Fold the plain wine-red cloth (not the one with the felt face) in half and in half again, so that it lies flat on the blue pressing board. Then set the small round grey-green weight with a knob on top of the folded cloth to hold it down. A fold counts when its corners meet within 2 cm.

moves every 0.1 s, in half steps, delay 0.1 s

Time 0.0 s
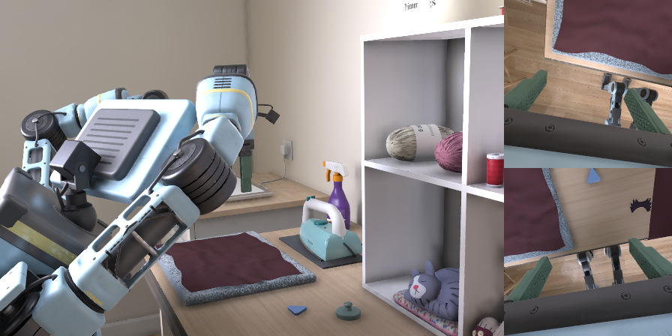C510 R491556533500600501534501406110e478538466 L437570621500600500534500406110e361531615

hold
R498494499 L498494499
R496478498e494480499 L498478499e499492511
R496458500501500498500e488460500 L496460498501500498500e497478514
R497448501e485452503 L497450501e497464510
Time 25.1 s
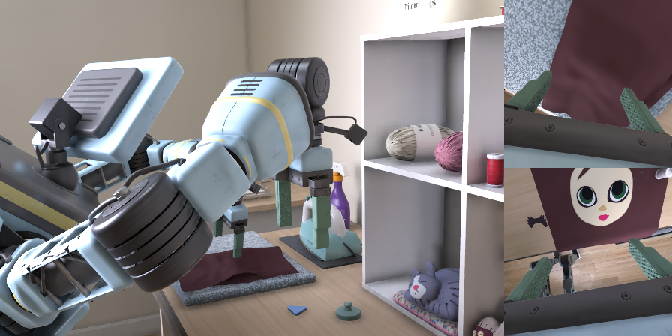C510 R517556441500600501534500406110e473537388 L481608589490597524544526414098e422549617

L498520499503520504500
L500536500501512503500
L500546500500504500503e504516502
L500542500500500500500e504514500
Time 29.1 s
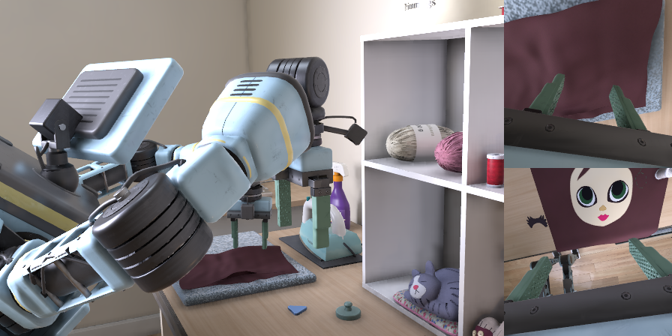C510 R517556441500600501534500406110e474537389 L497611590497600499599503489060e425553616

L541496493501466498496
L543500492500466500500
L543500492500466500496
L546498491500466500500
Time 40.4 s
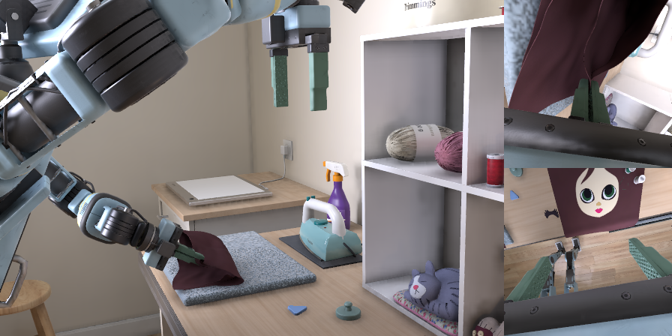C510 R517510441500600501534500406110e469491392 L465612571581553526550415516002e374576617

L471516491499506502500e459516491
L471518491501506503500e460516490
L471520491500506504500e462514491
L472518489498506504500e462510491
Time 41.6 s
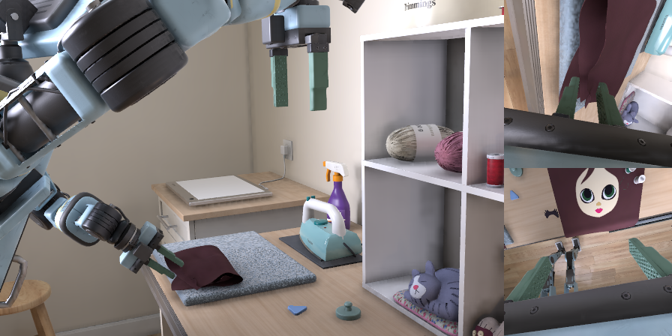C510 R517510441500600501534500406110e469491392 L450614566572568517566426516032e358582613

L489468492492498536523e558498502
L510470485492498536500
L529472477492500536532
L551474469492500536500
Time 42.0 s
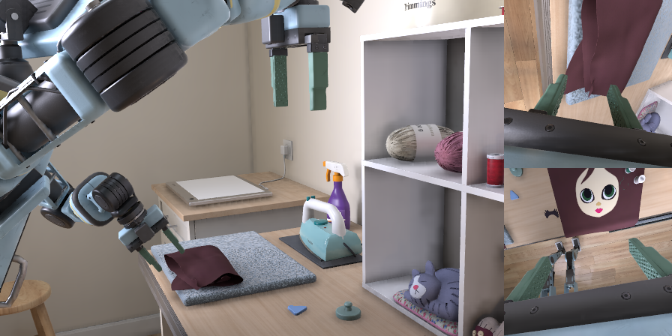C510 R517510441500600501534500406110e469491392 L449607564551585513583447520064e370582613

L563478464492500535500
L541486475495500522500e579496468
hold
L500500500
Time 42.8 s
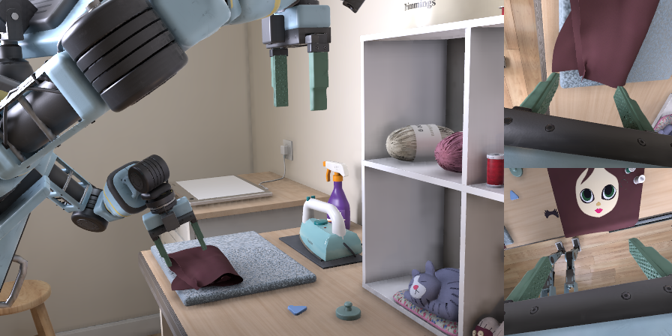C510 R517510441500600501534501406110e469491392 L458604558531595508592468522071e393583604

L477548508493500530463
L481546506493500530460
L487540502494500528465e510492503
L492538502493500526500e518484510
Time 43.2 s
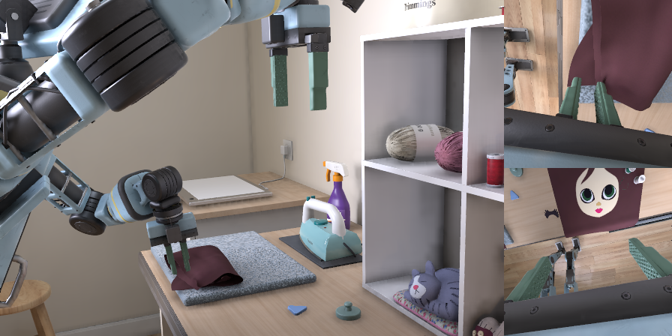C510 R517510441500600501534500406110e469491392 L454614559510599503597490523013e392585603

L498534504496500516500e509490505
L499532502e498502499
L500528500
L500526500
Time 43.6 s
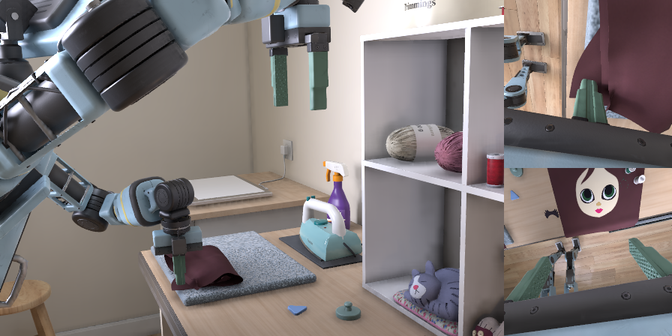C510 R517510441500600501534500406110e469491392 L453621559500600500597500523000e393583604

L504514500
L509512500
L512512500
L513512500
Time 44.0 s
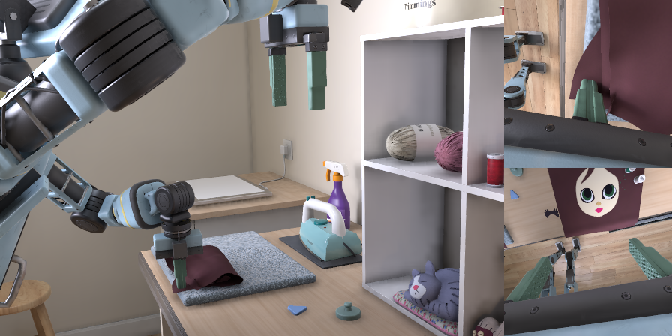C510 R517510441501600501534500406110e469491392 L454623559500600500597500523000e393584603

hold
L506508501
L504492502
L506474501e515480510
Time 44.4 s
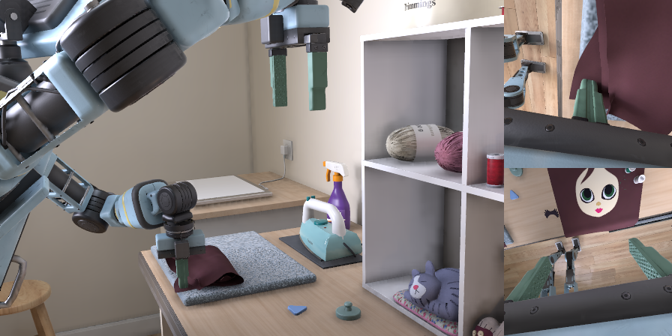C510 R517510441500600501534500406110e470491392 L455622559500600500597500523000e394584603

L516468495e529470514
L529476489e537478500
L545486481e544490478
L553492479e546492470
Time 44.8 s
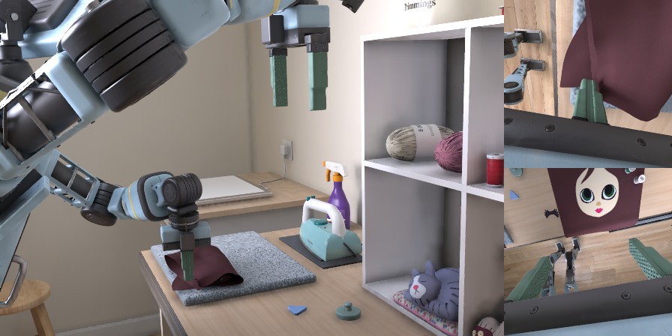C510 R517510441500600501534500406110e469491392 L460617558500600500597500523000e399579604

L535508485
L510524494
L496528498
L494526499
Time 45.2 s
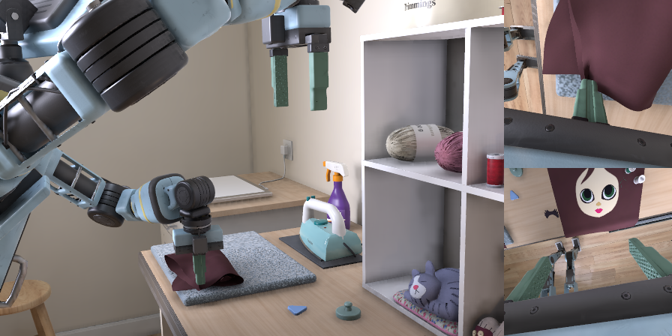C510 R517510441500600501534500406110e469491392 L466620555500600500597500523000e405579599

L493522501
L494516499
L494512499
hold
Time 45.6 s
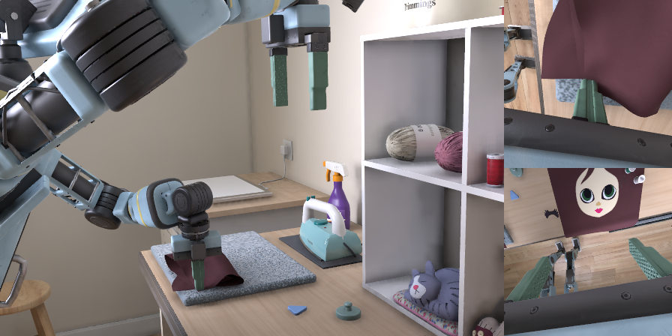C510 R517510441500600501534501406110e469491392 L465622555501600501597499523000e403580599

hold
L494494499499500502510
L496474500500500500525
L507460504501500489500
L516456509505500478538
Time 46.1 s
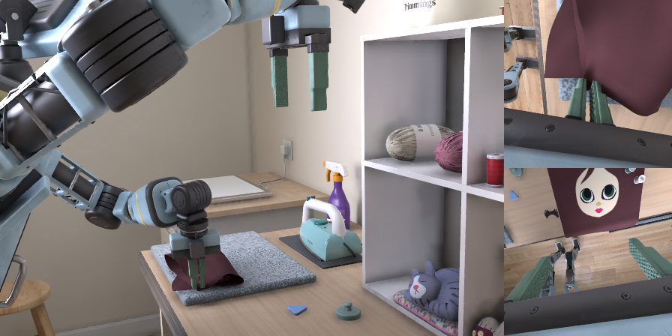C510 R517510441500600501534500406110e469491392 L464620555501600501597499523014e404580599

L532460520507500470500
L552462531509500466540e499480522
L574464540508500465500e504476523
L578468545507500467500e503480515
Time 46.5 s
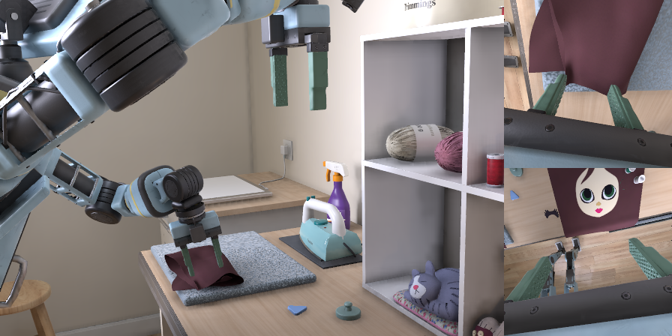C510 R517510441500600501534500406110e469491392 L473610560525597506594474522073e403576605

L550480530504500480500
L518494510
L502500501501500498500
hold
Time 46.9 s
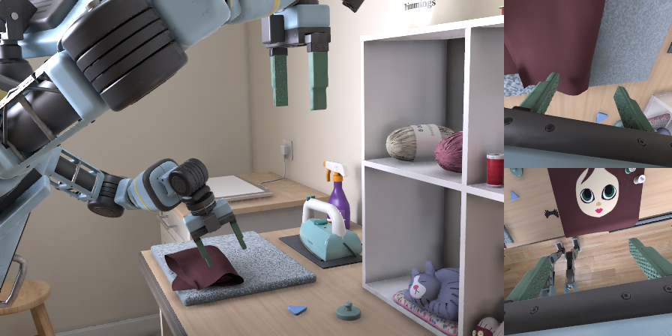C510 R517510441500600501534500406110e469491392 L482607565536593509590463521079e403574605

L500504500
L499522497
L497540496
L499542497
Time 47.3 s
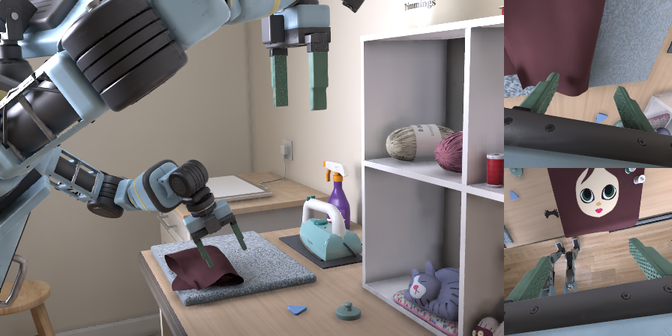C510 R517510441500600501534500406110e469491392 L482609565537593509590462521079e403575605

L500534500
L500528500
L498522499
L492510498
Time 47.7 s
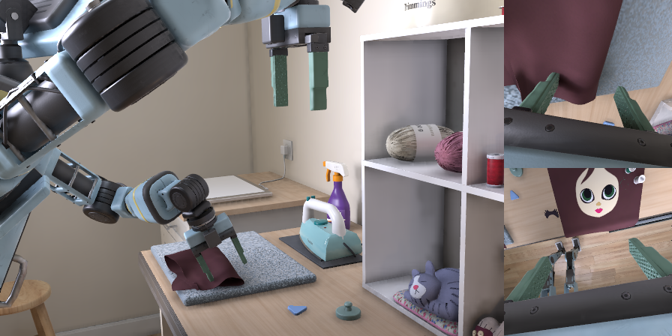C510 R517510441500600501534500406110e469491392 L482617565536593509590462521079e401578604

L481504497
L476504498e487500511
L476504498e487498511
L476504498
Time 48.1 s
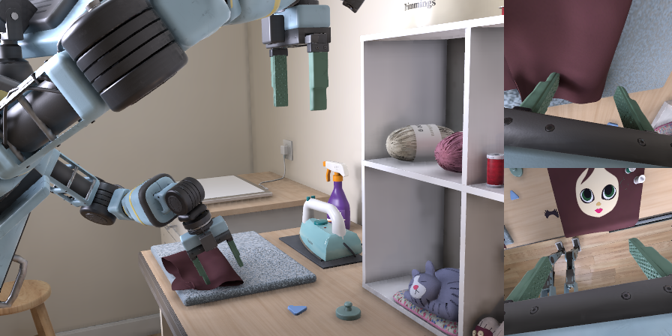C510 R517510441500600501534501406110e469491392 L479618564537593509590462521078e399579605

L477504496
L476504498
L476504498
L474504497
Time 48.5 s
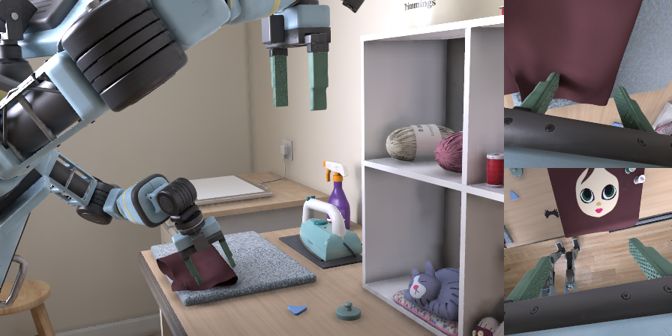C510 R517510441500600501534501406110e469491392 L475618564537592509590462521078e396579606

L479506497500500504500
L488510500496500516500
L497516501494500528500
L499520502492500535500
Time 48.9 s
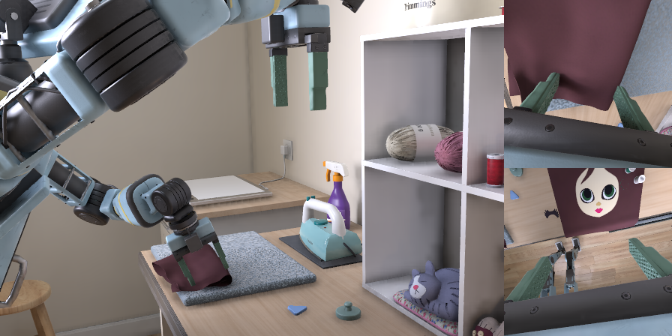C510 R517510441500600501534500406110e469491392 L471618563532594508592467521078e395579607

L499520502492500536500e542490482
L498518499492500535500e539490483
L498516499494500528500e533492482
L498512499496500516500
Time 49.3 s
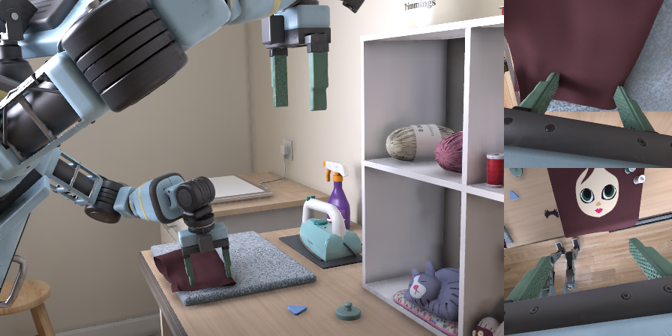C510 R517510441500600501534500406110e469491392 L471621563508600502597492523079e403578603

L499504502
L497484501501500503500
L498460504
L496440516e506472522
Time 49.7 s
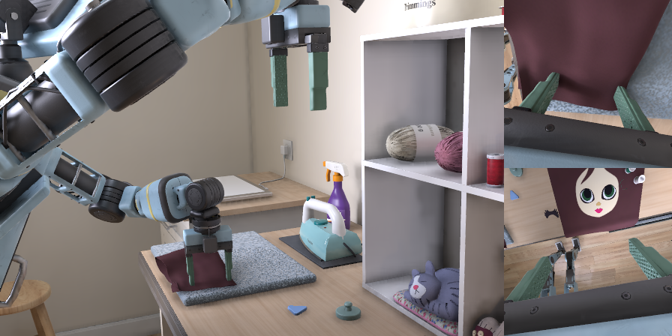C510 R517510441500600501534500406110e469491392 L471621563500600501597499523079e406577602

L492434536500500500488e501450544
L488450564e484438562
L485476590499500502480e464448562
L485490606e453466552
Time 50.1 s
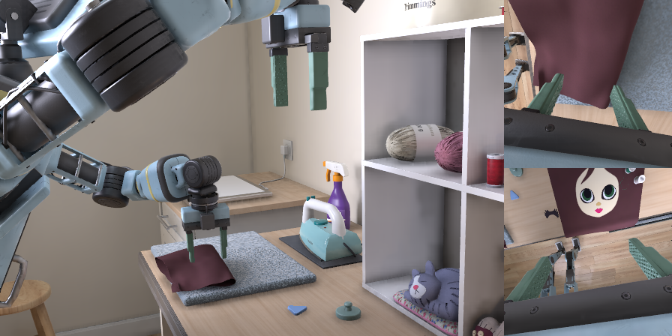C510 R517510441500600501534501406110e469491392 L469609571500600501597499522067e405567610

L489494608500498500486e455476541
L490498597e459480533
L492506582500500500500
L493532558
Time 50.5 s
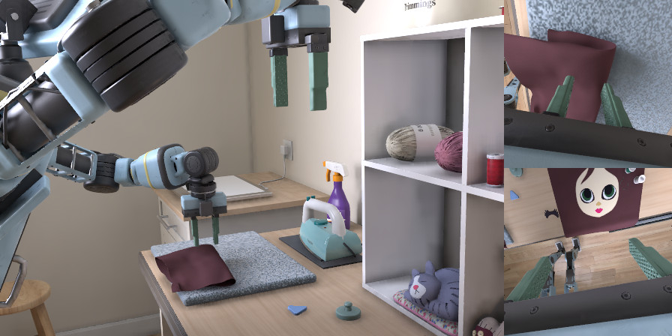C510 R517510441500600501534500406110e469491392 L467607593500600501597500523040e396561620

L497556535
L499558515
L500546504
L500536500500500500500
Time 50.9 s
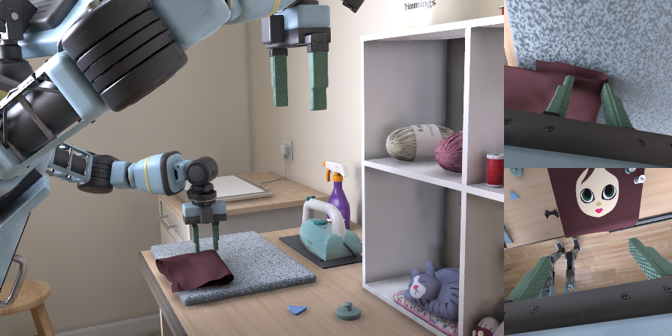C510 R517510441500600501534500406110e469491392 L466616602500600501597500523040e392563621

L499528497
L497522501
L499504502
L499470502
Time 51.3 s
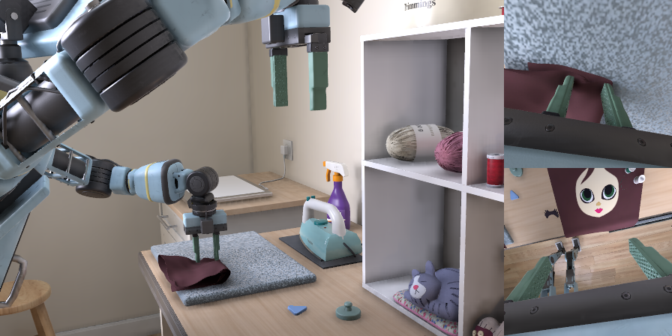C510 R517510441500600501534501406110e469491392 L466622602500600500597500523040e391565619

L500438500500500500504
L501434498e504472514
L498452495501500498508
L495468479501500494500
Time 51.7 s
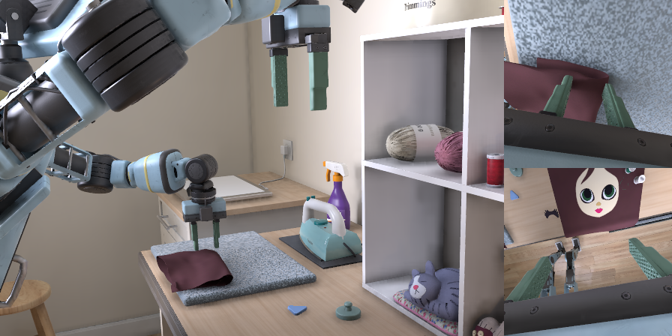C510 R517510441500600501534500406110e469491392 L466612602501600500597499523044e392561621

L494474465502500492509
L492480443502500492500
L490484426501500494507
L488488414501500494500
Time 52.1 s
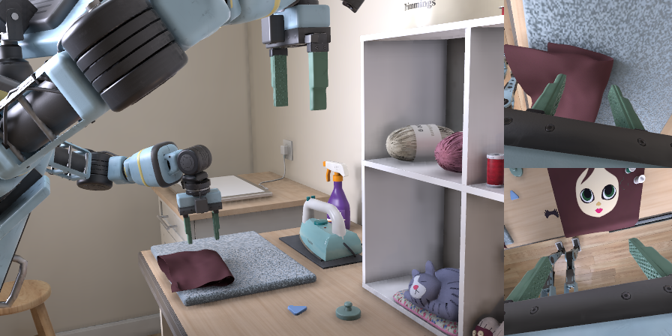C510 R517510441500600501534500406110e469491392 L465606595506600502597494523061e391561622

L486490408501500494507
L486494405501500494500e526518478
L486496405501500494505e531518473
L486496405501500494500e536522467
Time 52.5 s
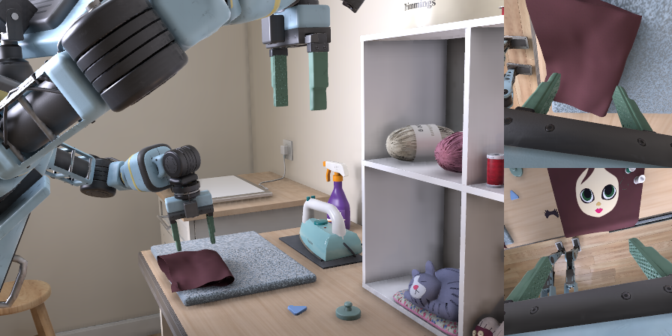C510 R517510441500600501534500406110e469491392 L462604575510599503597489523075e395565618

L486500413502500496500e536524463
L491500445501500498500
hold
hold
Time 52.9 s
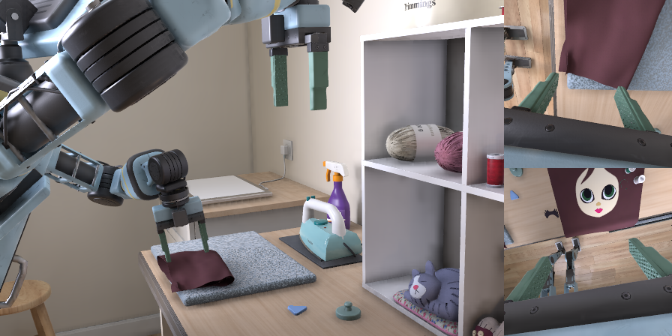C510 R517510441500600501534501406110e469491392 L459603558514599504596486523080e402569611

hold
hold
hold
L501524498503492490519
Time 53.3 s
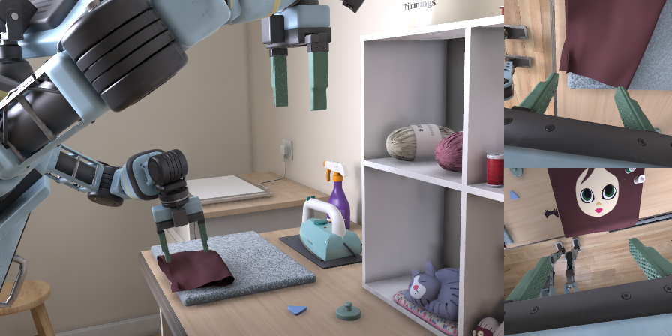C510 R517510441500600501534500406110e469491392 L459603558513599504596486523080e402569611

L502546496506484481530
L500550496506484481500
L501542498503488486500
L502538501502494492500
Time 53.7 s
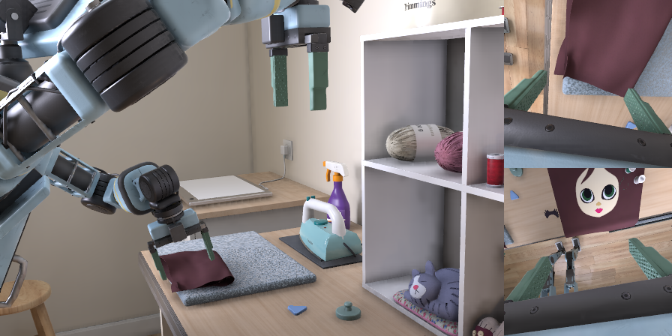C510 R517510441500600501534500406110e469491392 L459612557524597509591474532110e398573610

L502534501
L502530501
L502524501
L506512501
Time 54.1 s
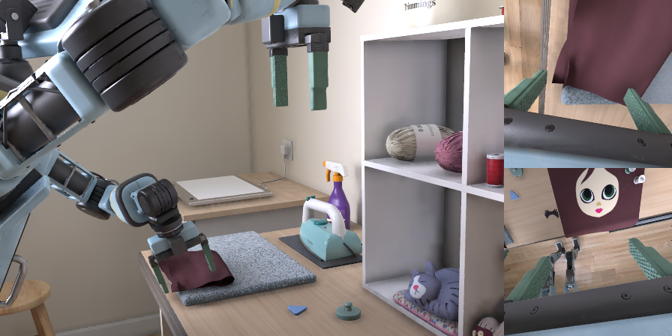C510 R517510441500600501534500406110e469491392 L459619557526596510590472533110e395576609

L511504501e509494500
L515500501
L515500501
L515498501
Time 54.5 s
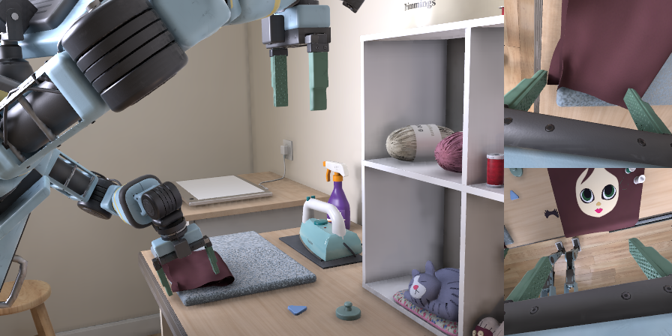C510 R517510441500600501534500406110e469491392 L462620558526596510590472533110e396576609

L513498500
L513500500
L513502500499500502500
L511504501497500510500
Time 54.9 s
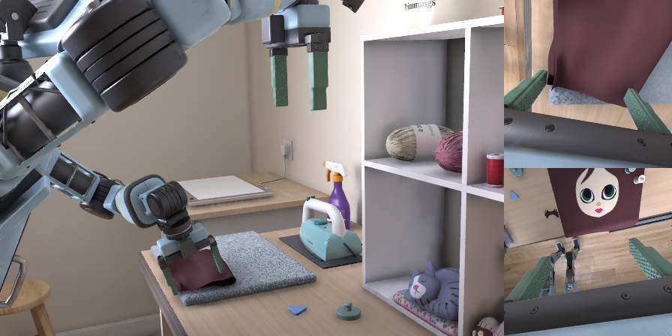C510 R517510441500600501534500406110e469491392 L465620558526596510590473533110e398576608

L506508501492500519500
L505510503491500520500
L505510503493500521497
L505508503494500519509
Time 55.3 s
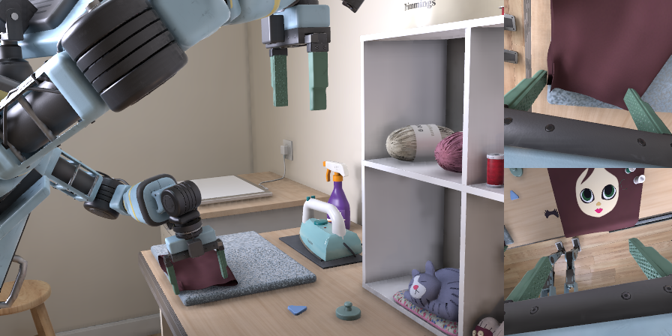C510 R517510441500600501534500406110e469491392 L466622558512599505593487534110e401576606

L505508503493500517500
hold
hold
hold
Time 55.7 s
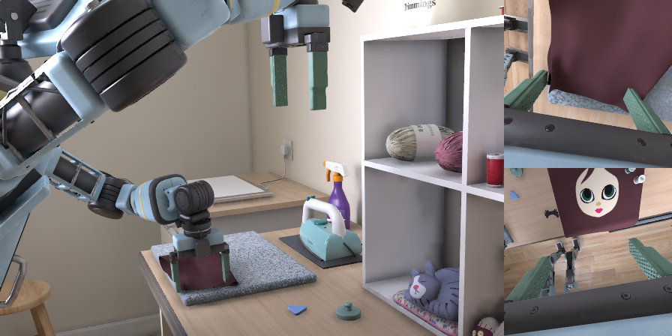C510 R517510441500600501534500406110e469491392 L466622558503600501594497534109e404575604

L499504502501500503500
hold
hold
hold
L498500499503500490500
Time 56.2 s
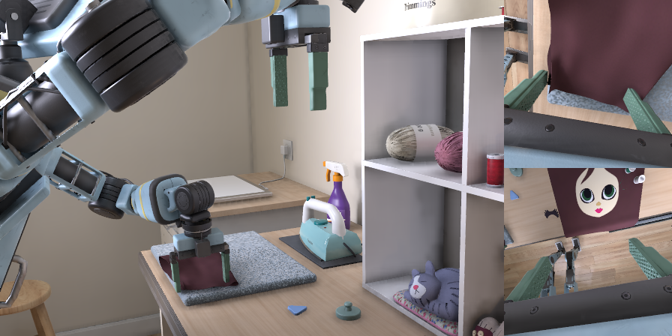C510 R517510441500600501534500406110e469491392 L466622558502600501594497534109e405575604

L497492501506500481500e484496516
L492486498506500481500
L488480498508500481494
L482468495508500481500
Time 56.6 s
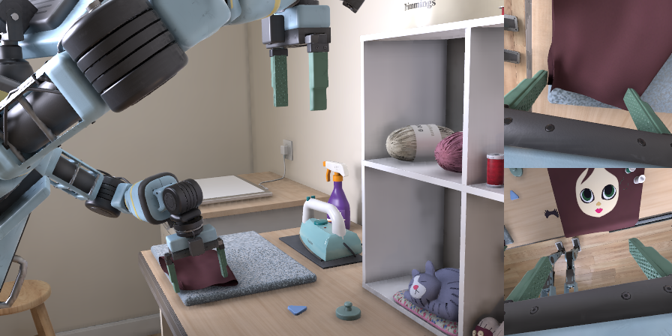C510 R517510441500600501534500406110e470491392 L465620558515599505593484534109e402575606

L478452495506500481482
L473430495506500481500
L471420498508500481500
L482448499506500489500e502482513
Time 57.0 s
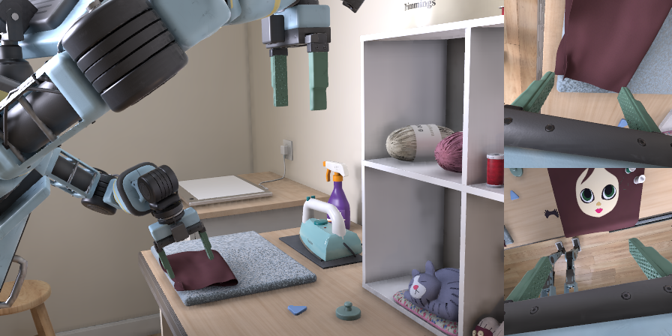C510 R517510441500600501534500406110e470491392 L460608557529595511589469533090e399574610

L496482500502500496500
hold
L500502500
R502506505500500500495 L495498504500500500503
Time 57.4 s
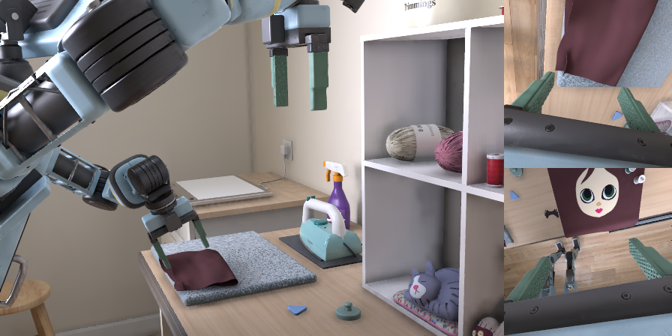C510 R517510441500600501534500406110e469491392 L459603557533594512588465532090e399571611

R508532527502500496500 L475482530
R517562553503500495494 L454466559
R522576564502500492500 L444462577499500502500
R521578566502500492494e519518519 L443464578499500502504e416448561
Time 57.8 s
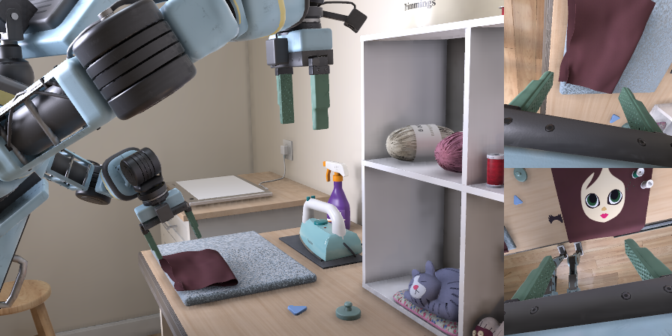C510 R520519449503600502534501406099e471493393 L452598566533594512588465532093e393569617

R520576563505500491500e518516521 L444470577e408440557
R520576563505500491495e521518525 L446474578e401436548
R522576564505500491500 L445482579e392428539
R521576566503500490495 L445488579500500500504
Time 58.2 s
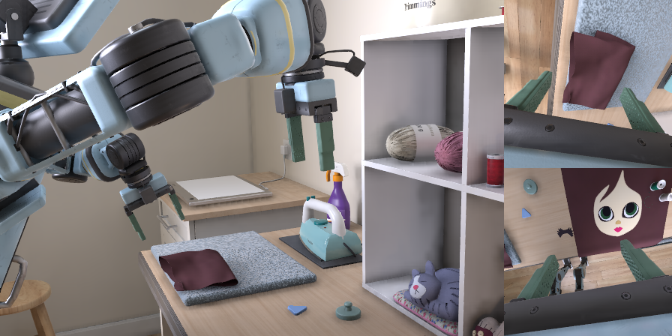C510 R525536463509599504534500406088e476497398 L440592583532594512588466532097e372556629

R521576566503500490500 L446494582
R522578564504498493494 L447500580
R522578564504498493500 L446502582
R522578564505500491495 L447502585499500502505
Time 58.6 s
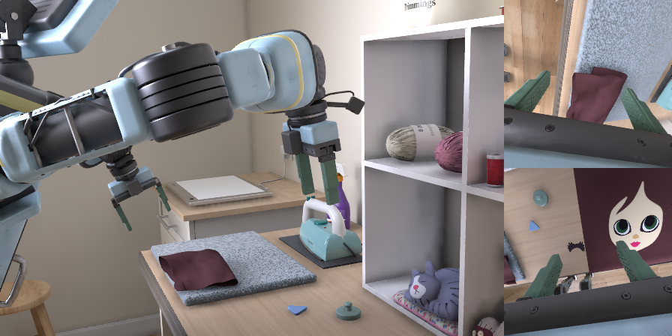C510 R530553477515599506535500406077e482503406 L429591600533594512588465532101e348536634

R522576564503500490500 L447502585
R522576564503500490494 L447504585e438408468
R522576564505500491500e516528554 L447508585
R522576564505500491495 L449510586500500500504
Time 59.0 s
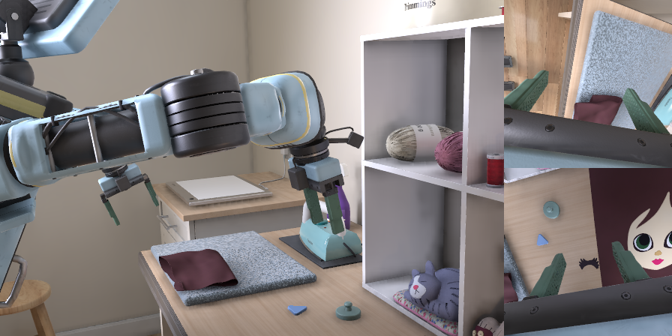C510 R534570492522597508534500406066e486510417 L417592619532594512588466532106e331513629

R522574564503500490500 L449512586
R522578564502500492495 L451514581
R524578565505500491500 L470510550
R524578565505500491494 L490504518
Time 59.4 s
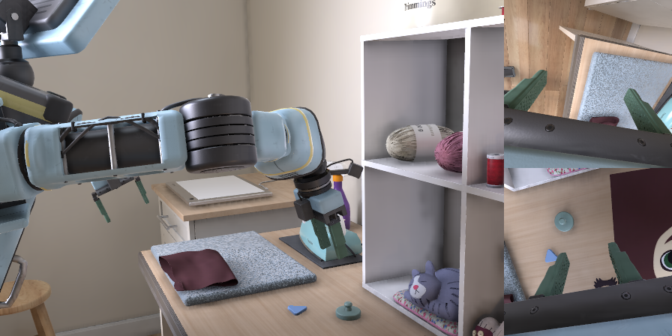C510 R539587506527596510535500406056e489518431 L407594637532594512588465532110e325502623

R522576564503500490500
R522576564503500490495
R522576564503500490500
R522572560502500492500
